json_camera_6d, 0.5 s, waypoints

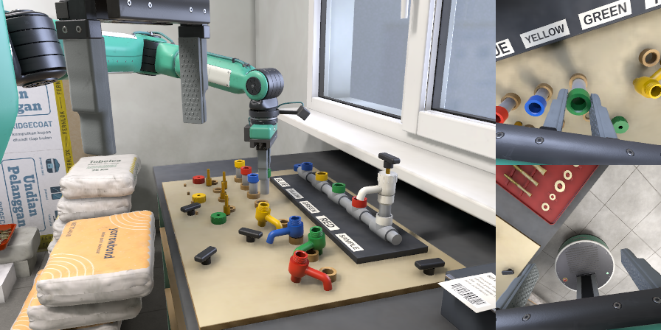R -74 -35 331, 2 96 28, -41 26 -87, 110. L 40 17 1014, 2 96 28, -20 28 -94, 29. Base. Camera 403, -2 -96 -28
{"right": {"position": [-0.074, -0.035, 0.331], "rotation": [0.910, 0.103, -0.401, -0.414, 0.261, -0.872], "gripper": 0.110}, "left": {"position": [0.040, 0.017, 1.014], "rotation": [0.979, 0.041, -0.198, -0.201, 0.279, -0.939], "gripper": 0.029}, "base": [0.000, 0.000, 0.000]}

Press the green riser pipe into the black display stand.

{"right": {"position": [-0.072, -0.034, 0.330], "rotation": [0.910, 0.103, -0.401, -0.414, 0.260, -0.872], "gripper": 0.110}, "left": {"position": [0.163, -0.031, 0.984], "rotation": [0.986, -0.059, 0.159, 0.169, 0.275, -0.947], "gripper": 0.001}, "base": [0.000, 0.000, 0.000]}
